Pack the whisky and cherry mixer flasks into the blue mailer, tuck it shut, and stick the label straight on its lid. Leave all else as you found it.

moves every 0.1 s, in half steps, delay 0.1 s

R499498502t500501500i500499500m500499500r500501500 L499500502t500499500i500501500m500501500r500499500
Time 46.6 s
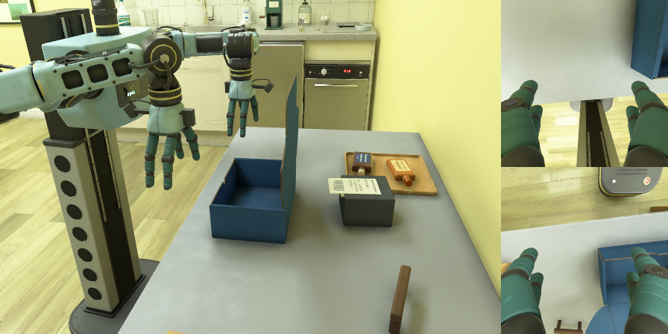C525 R457587439500600500530500595112t519434631i519566631m481566631r481434631e383544421 L490600536500600500470500405111t519566631i519434631m481434631r481566631e490555612

R494500495500492500500t500512500i500488500m500488500r500512500 L515500506492490504500t500488500i500512500m500512500r500488500
R486504482503478500500 L543500512477476511500
R478506466504464498500t500511500i500489500m500489500r500511500 L570498519463464517500t500489500i500511500m500511500r500489500
R470508456506456499500t500511499i500490499m500490499r500510499 L588498525454456519500t500489500i500511500m500511500r500489500
R466510445506452499500t500511500i500490500m500490500r500510500 L598494529448452517500t500489500i500511500m500511500r500489500
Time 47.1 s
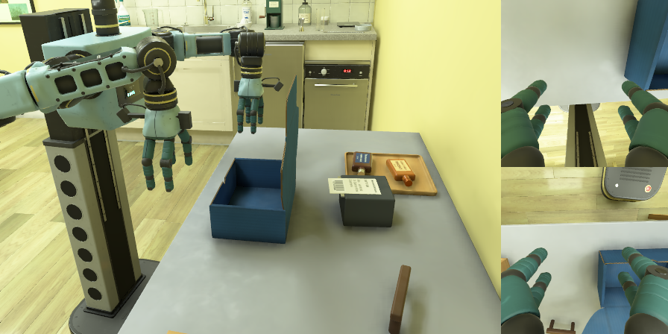C525 R455588435500600502518498598090t519447631i519553632m481553632r481447632e381546420 L497600537494599487483486402090t519553631i519446631m481446631r481554631e489557618

R459512438504450498500t500511500i500489500m500489500r500511500 L601492532445452514500t500490500i500511500m500511500r500489500
R452512430502450497500t500512500i500489500m500489500r500511500 L602486533445452511500t500497500i500506500m500506500r500494500
R447512424501450496500t500512500i500489500m500489500r500511500 L601480532442454507500t500487499i500520499m500520499r500480499
R442512420500452497500t500512500i500489500m500489500r500511500 L596472528443456503500t500496500i500505500m500505500r500495500
R438514415497452498500t500512500i500488500m500488500r500512500 L594464524443460500500t500487498i500519497m500519497r500481497
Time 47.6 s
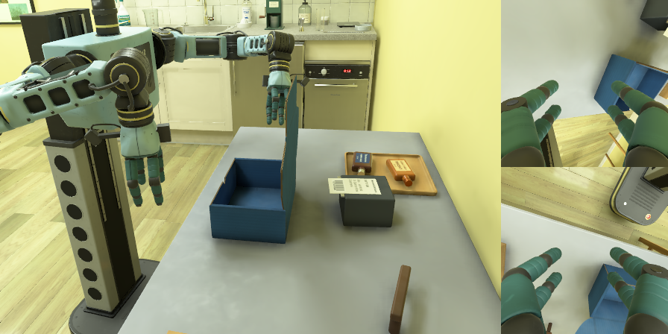C525 R446590422501600505483495598056t519466631i519538631m481538631r481462631e372554421 L517598542495586450517451415057t519538631i519464632m481464632r481536631e482562634

R435512416496454499500t500512500i500488500m500488500r500512500 L587458519444462499500t500505500i500493500m500493500r500507500
R434512417493458500500t500511500i500488500m500488500r500512500e465536514 L584452514444464496500i500492500m500492500r500508500
R434510422492460501500t500506500i500489500m500489500r500511500e471534513 L578446508443466493500
R436508426490464503500t500503500i500494500m500494500r500506500 L574438504443468493500
R448506442492472501500t500502499i500497499m500497499r500503499 L569432501443470493500
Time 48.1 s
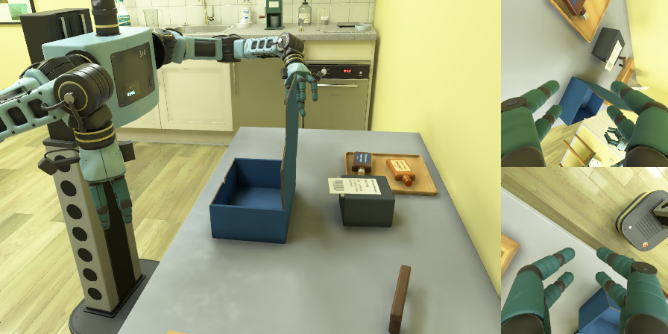C525 R433593405501600503454498589024t519481631i519521632m481521632r481479632e364561424 L535588544513560421534423446064t519541631i519460631m481460631r481540631e476566642

R468502466t500506498i500493497m500493497r500507497 L567428497443470493500
Rt500501500i500498500m500498500r500502500 L562426496443470493500
R495498496 L561426495442470495500
Rt500497501i500501501m500501501r500499501 L558426495442470495500
R499498502499500502500 L557426497442470497500
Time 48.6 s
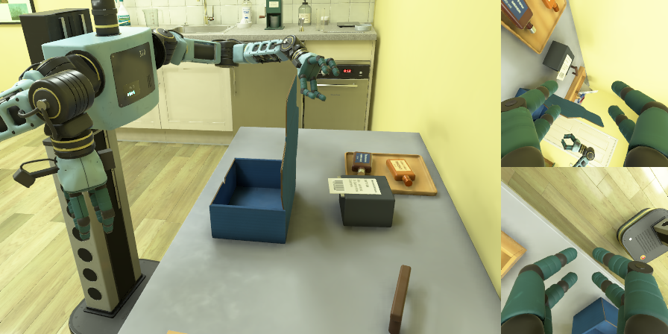C525 R428593399501600500446500584019t519483631i519518631m481518631r481482631e361564426 L549573543532526409538408488065t519541631i519459631m481459631r481541631e474570643

L556428501443468500500
L556432504443468503500
L556438509445466507500
L553444512446466510500
L554454515448464514500
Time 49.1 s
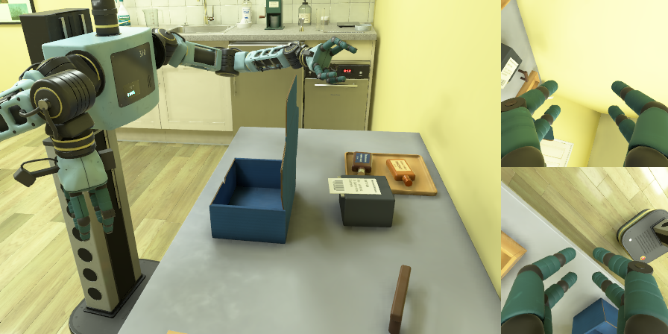C525 R428593399500600500446500584020t519482631i519518631m481518631r481482631e361564425 L562559543552492415537413531065t519541631i519459631m481459631r481541631e475577639

L554464517448464517500
L555476520451464519500
L553486522453464523500
L551500522457464528500
L549510521461464533500
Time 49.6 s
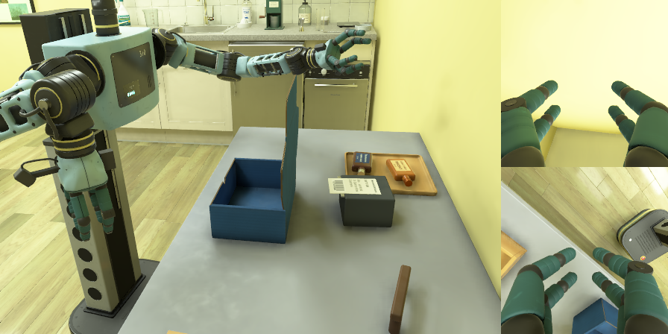C525 R428593399500600500446500584020t519482631i519518631m481518631r481482631e361564425 L574552548573474437535434567065t519541631i519459631m481459631r481541631e477580634

L546524519463464537500
L543538516468466541500
L538550513470468545500
L532560511475468548500
L524568505478470551500
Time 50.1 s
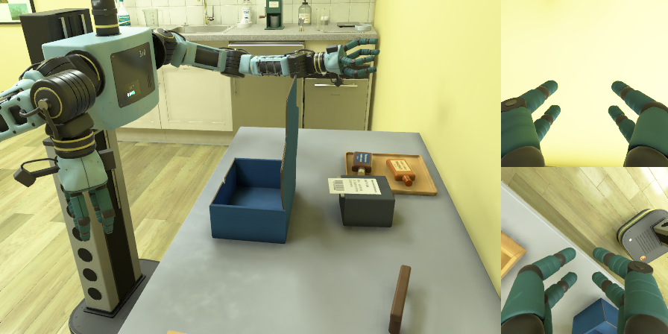C525 R428593399500600500446500584020t519482631i519518631m481518631r481482631e361564425 L583558552590482460531459586065t519541631i519459631m481459631r481541631e481576629

L516576502481474553500
L508582496484476555500
L499586492487478558500
L489588487491480560500
L481590486494484562500
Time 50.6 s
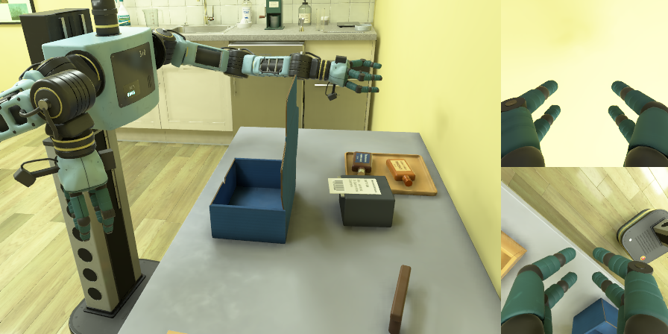C525 R428593399500600500446500584020t519482631i519518631m481518631r481482631e361564426 L587574552597512478524482595065t519541631i519459631m481459631r481541631e484575623

L470588483498488563500
L461586482500490564500
L451580482503492564500
L446576483504494565500
L439568485507498565500
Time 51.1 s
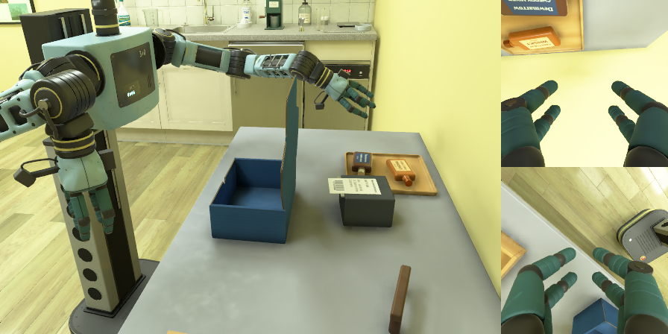C525 R428593399500600500446500584020t519482631i519518631m481518631r481482631e361564426 L580594548582555487520494598065t519541631i519459631m481459631r481541631e487574615

L431560489507500565500
L426550496510502564500
L422542498510504564500
L422532505511506563500
L421522509512506561500
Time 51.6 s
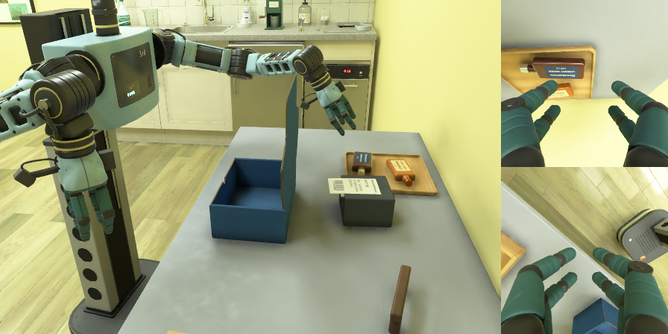C525 R428593399500600500446500584020t519482631i519518631m481518631r481482631e361564426 L565606546550586491522497597065t519541631i519459631m481459631r481541631e488573609

L425510517512506558500
L427502521511506555500
L433492528511506553500
L437486528509508549500
L452486525507506538500
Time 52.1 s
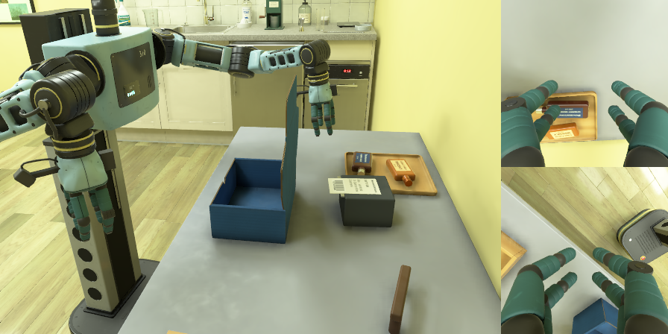C525 R428593399500600500446500584020t519482631i519518631m481518631r481482631e361564426 L551609549517598496527499596065t519541631i519459631m481459631r481541631e489570605

L471490519505504524500
hold
hold
hold
hold
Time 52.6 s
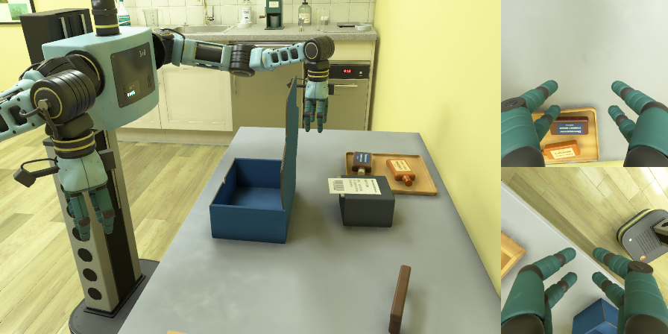C525 R428593399500600500446500584020t519482631i519518631m481518631r481482631e361564426 L545607552500600500530500595065t519541631i519459631m481459631r481541631e490568603

hold
hold
R498496503 L496500505
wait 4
B503500499
B510499498
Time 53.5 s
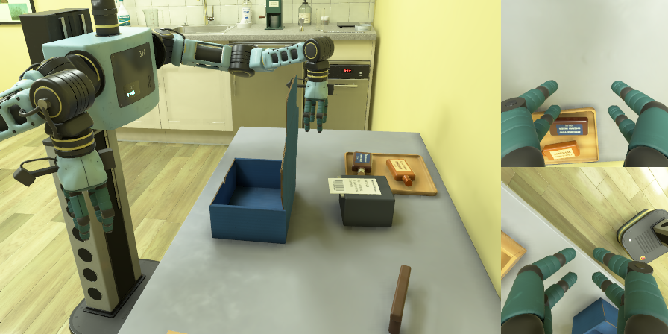C525 R428593399500600500446500584020t519482631i519518631m481518631r481482631e361564426 L545607552500600500530500595065t519541631i519459631m481459631r481541631e490569603

B521498495
B532497493
L506504499 B541496490
B547495489
B552494488
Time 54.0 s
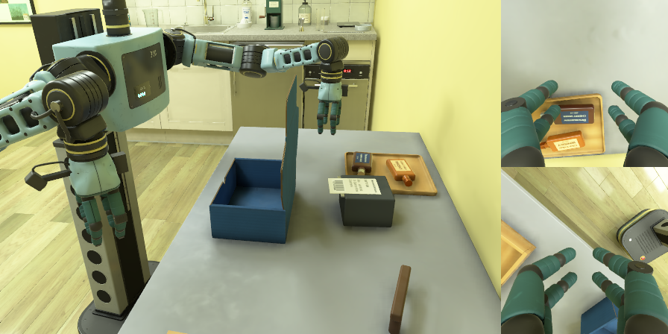C525 R436593393500600500447500585020t519482631i519518631m481518631r481482631e370564421 L556607545500600500532500595065t519541631i519459631m481459631r481541631e502569596

B555494487
B556494487
B555495487
B551495488
B545496490
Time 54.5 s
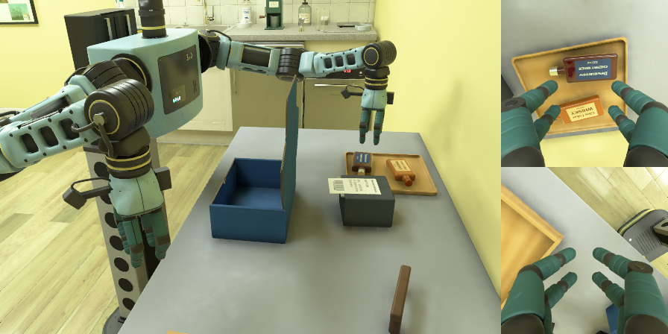C525 R456593379500600500451500587020t519482631i519518631m481518631r481482631e391564410 L583607525500600500536500593065t519541631i519459631m481459631r481541631e531569579

B538496492
B529497493
B519498495
hold
hold
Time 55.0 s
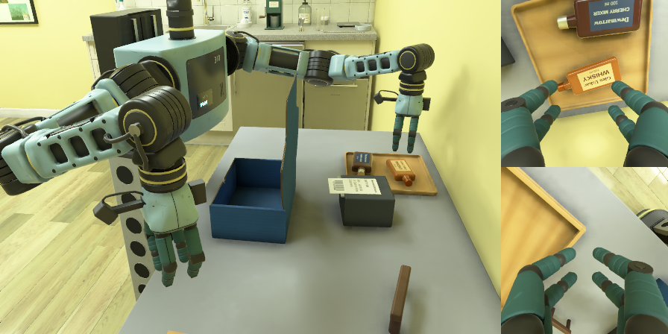C525 R468593370500600500454500589020t519482631i519518631m481518631r481482631e403564403 L598607512500600500539500592065t519541631i519459631m481459631r481541631e549569568

hold
hold
hold
hold
hold
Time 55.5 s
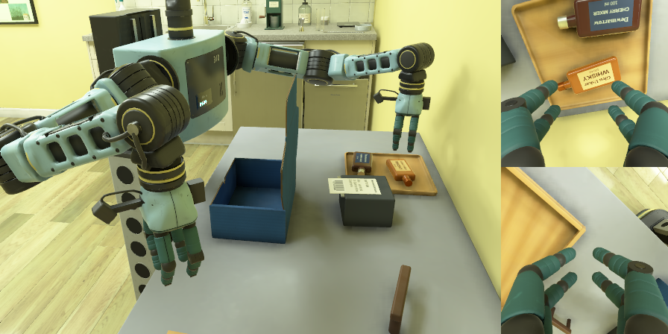C525 R467593370500600500454500589020t519482631i519518631m481518631r481482631e403564403 L599607512500600500539500592065t519541631i519459631m481459631r481541631e549569567

hold
L498498506500522500500
L501498506500544500500
L501500506500564500500
L500498507500572500500
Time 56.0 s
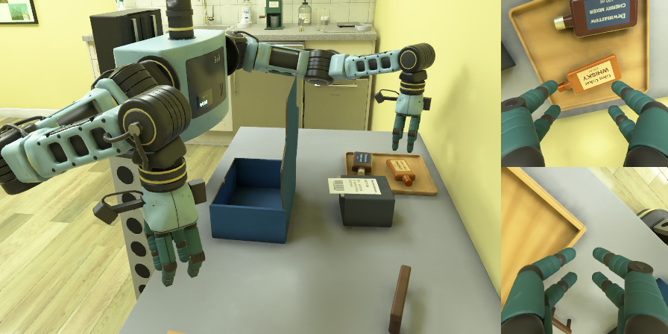C525 R468593370500600500454500589020t519482631i519518631m481518631r481482631e403564403 L599607512500600500547500588065t519541631i519459631m481459631r481541631e549568568

L500498507500574500500
L501498508500574500500
L501498508500574500500
L501498508500576500500
L501498508498576499500
